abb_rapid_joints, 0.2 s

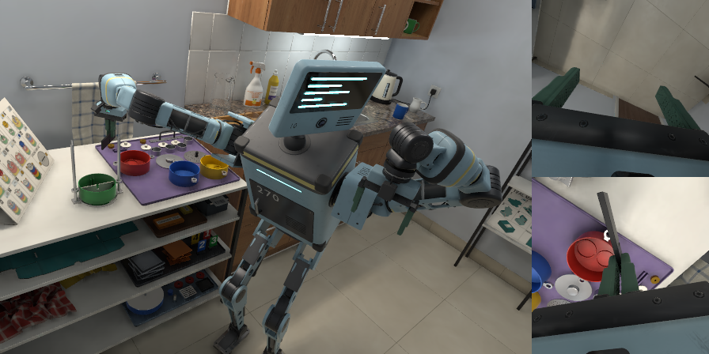R joints 142 31 89 83 -111 -81 38, 224 -744 178, 0 0 -100, 48 -88 0, 5. L joints 31 123 40 112 -40 109 -137, 305 341 425, 0 0 -100, 0 100 0, 110. Torso joints 384. Base. Camera 1134 427 921, -78 -38 -50, -53 82 20
T_ROB_R: MoveAbsJ [141.7,31.2,89.1,82.8,-111.1,-81.4,38.5], vmax, fine, tool0;
T_ROB_R: g_MoveTo 4.9;
T_ROB_L: MoveAbsJ [30.7,123.1,40.4,112.2,-40.4,108.8,-137.1], vmax, fine, tool0;
T_ROB_L: g_MoveTo 110.0;
Set_torso [383.7];
Set_base [0.0,0.0,0.0];

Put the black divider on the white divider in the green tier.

T_ROB_R: MoveAbsJ [142.9,25.6,89.5,84.9,-112.7,-81.9,32.5], vmax, fine, tool0;
T_ROB_R: g_MoveTo 0.0;
Set_base [0.2,0.0,0.0];
